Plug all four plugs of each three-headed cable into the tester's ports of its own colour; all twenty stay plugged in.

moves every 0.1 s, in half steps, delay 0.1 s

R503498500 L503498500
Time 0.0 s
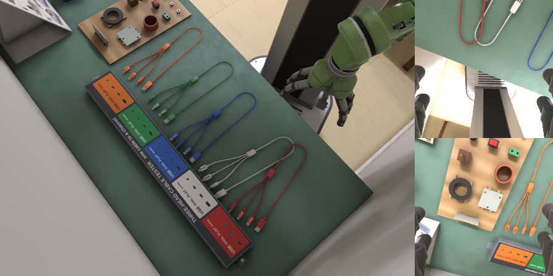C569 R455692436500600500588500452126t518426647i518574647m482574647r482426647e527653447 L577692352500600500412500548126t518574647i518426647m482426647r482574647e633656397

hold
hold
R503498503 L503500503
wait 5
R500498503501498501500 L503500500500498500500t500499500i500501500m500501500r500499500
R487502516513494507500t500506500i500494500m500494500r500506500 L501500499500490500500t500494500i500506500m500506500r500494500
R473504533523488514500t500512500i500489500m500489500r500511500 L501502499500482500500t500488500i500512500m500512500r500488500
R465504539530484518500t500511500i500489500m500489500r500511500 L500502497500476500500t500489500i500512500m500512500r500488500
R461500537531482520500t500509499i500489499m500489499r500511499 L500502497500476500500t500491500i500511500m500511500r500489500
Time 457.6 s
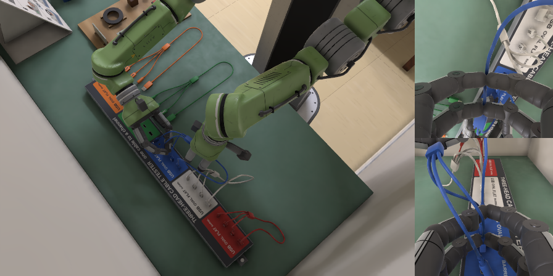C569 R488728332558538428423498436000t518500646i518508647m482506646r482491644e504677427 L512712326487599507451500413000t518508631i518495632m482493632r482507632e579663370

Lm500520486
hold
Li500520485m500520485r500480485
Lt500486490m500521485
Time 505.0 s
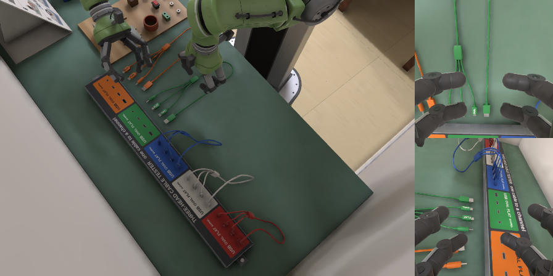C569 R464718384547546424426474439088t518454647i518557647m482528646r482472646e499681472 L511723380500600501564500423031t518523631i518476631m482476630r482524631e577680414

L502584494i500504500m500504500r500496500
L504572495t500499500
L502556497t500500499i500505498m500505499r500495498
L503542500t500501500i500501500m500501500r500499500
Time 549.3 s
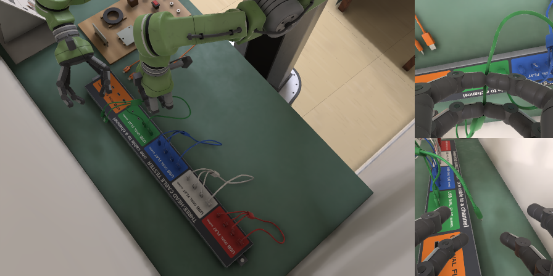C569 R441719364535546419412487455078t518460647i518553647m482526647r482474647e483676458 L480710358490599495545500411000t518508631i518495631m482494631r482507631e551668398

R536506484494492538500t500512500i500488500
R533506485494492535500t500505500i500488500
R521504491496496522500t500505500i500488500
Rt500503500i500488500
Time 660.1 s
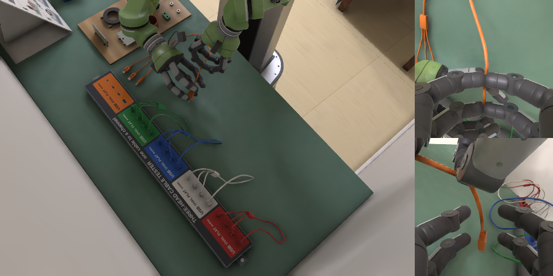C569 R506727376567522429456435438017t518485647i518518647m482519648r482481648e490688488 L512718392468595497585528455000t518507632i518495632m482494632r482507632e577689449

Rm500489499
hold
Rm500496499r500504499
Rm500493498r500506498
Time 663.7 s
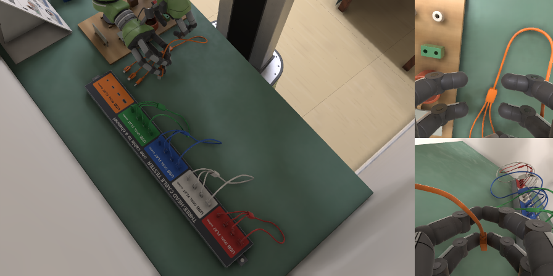C569 R484727393566525429449446433000t518494642i518504642m482508646r482491646e488688496 L490729429500600500574500433032t518524631i518476631m482476631r482524631e563688445

Rt500527479i500462466m500452457r500549457
Rt500521485i500468475m500457467r500543467 L501498498
Rt500516490i500475482m500464475r500537475
Rt500509494i500483489m500471482r500530483
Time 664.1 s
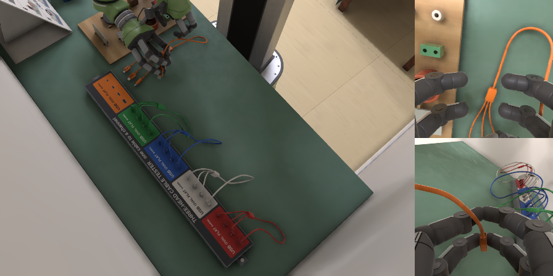C569 R484727393566525429449446433000t518494641i518504642m482508646r482491646e488688496 L490729428500600500574500433032t518524631i518476631m482476631r482524631e563688445

Rt500503498i500492496m500479490r500521490
Rt500497501i500501501m500489495r500512495
Rt500494503i500507504m500495498r500506498
Rt500495502
Rt500507497i500491495m500480490r500520490
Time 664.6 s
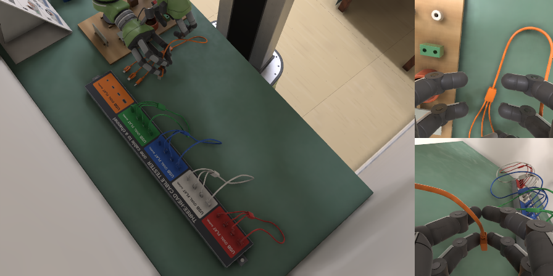C569 R484727393565525429449446434004t518488644i518509645m482510647r482490647e488688496 L490729428500600500574500433032t518524631i518476631m482476631r482524631e563688445

Rt500526484i500465474m500458470r500542470
Rt500538470i500452450m500446445r500554445
Rt500532474i500458457m500448447r500553448
Rt500526480i500464467m500452458r500548458
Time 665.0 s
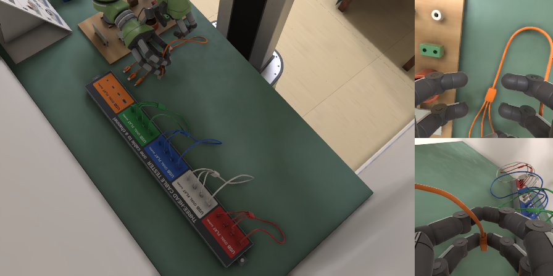C569 R484727393565525429449446434000t518495641i518504642m482507646r482491646e488688496 L490729428500600500574500433032t518524631i518476631m482476631r482524631e563688445

Rt500520486i500469476m500458467r500543467
Rt500514491i500476484m500464476r500536476
Rt500508495i500484490m500472483r500529483
Rt500502499i500493497m500480490r500520490
Rt500496502i500503502m500490496r500511496
Rt500494503i500507504m500495498r500506498
hold
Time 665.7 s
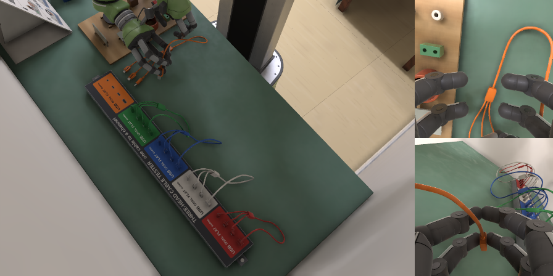C569 R484727393565525429449446434000t518490643i518506644m482509647r482489647e488688496 L490729428500600500574500433032t518524631i518476631m482476631r482524631e563688445

Rt500511495i500486492m500476487r500525487
Rt500529481i500462469m500455465r500545465
Rt500539469i500452448m500446442r500555442
Rt500531476i500459460m500449450r500552450
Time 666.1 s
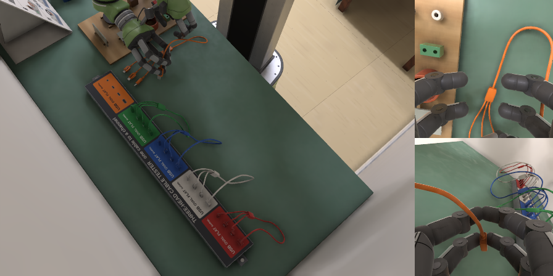C569 R484727393565525429449446434000t518495641i518504641m482507646r482491646e488688496 L490729428500600500574500433032t518524631i518476631m482476631r482524631e563688445

Rt500525482i500465469m500454460r500547460
Rt500519487i500471478m500460470r500542469
Rt500513492i500478486m500466478r500535478
Rt500507496i500486492m500474485r500528485
Rt500500499i500495498m500482492r500519491
Rt500495502i500504503m500492497r500509496
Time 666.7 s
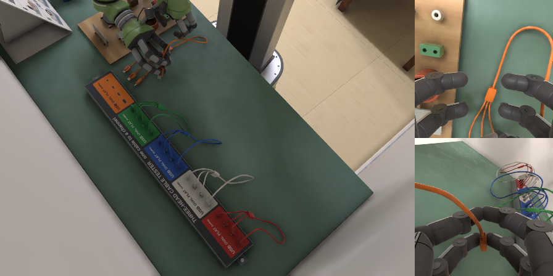C569 R484727393565525429449446434000t518493641i518504642m482508646r482490647e488688496 L490729428500600500574500433032t518524631i518476631m482476631r482524631e563688445

Rt500493503i500507504m500495498r500506498
hold
Rt500499501i500502501
Rt500515494i500481489m500475486r500526486
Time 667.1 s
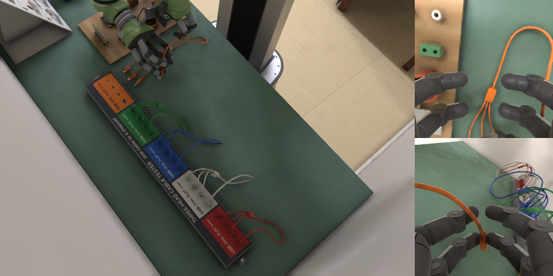C569 R484727393565525429449446434007t518487644i518510646m482509647r482489647e488688496 L490729428500600500574500433032t518524631i518476631m482476631r482524631e563688445

Rt500532481i500459468m500456465r500545465
Rt500539469i500452449m500446443r500555442
Rt500532475i500458459m500449451r500552450
Rt500525481i500463468m500454461r500547460
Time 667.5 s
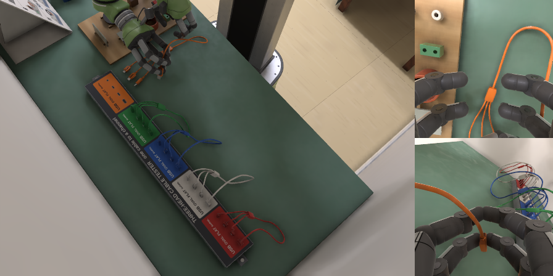C569 R484727393565525429449446434000t518496641i518504642m482507645r482491646e488688496 L490729428500600500574500433032t518524631i518476631m482476631r482524631e563688445

Rt500519486i500469477m500460470r500542469
Rt500513491i500476484m500466478r500535477
Rt500507495i500485491m500474485r500528485
Rt500501499i500494497m500483492r500519491
Rt500495502i500504503m500492497r500509497
Rt500494503i500507504m500495499r500506498
Rt500495502m500494498
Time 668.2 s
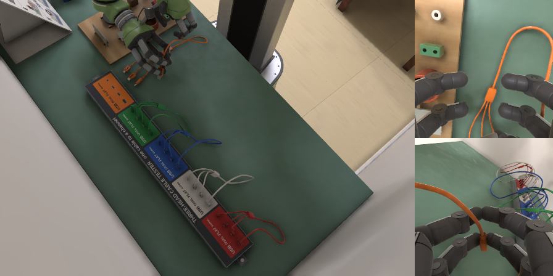C569 R484727393565525429449446434000t518491643i518505643m482509647r482490647e488688496 L490729428500600500574500433032t518524631i518476631m482476631r482524631e563688445

Rt500511494i500485491m500475487r500525486
Rt500530481i500461469m500455465r500545465
Rt500539469i500452448m500446442r500555442
Rt500531476i500459460m500449450r500552450
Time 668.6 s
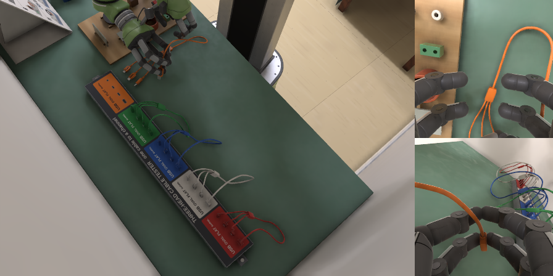C569 R484727393565525429449446434000t518494641i518504642m482507646r482490646e488688496 L490729428500600500574500433032t518524631i518476631m482476631r482524631e563688445

Rt500525482i500464469m500454460r500548460
Rt500518487i500470477m500460469r500542469
Rt500513492i500478485m500466478r500535478
Rt500506496i500486492m500474485r500528485
Rt500501499i500495497m500483491r500519491
Rt500495503i500504503m500492497r500509497
Rt500494503i500507504m500495498r500506498 L505506496500504500500
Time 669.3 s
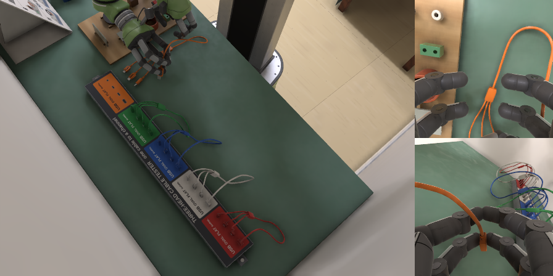C569 R484727393565525429449446434000t518493641i518504642m482508646r482490647e488688496 L490729428500600500574500433032t518524631i518476631m482476631r482524631e563688445

Rm500494498 L511520488500518500500
Rt500511495i500485491m500475487r500525487 L517534483500528500500
Rt500529481i500461468m500456465r500545465 L520538480500534500500
Rt500539469i500452448m500446442r500555442 L519532481500530500500
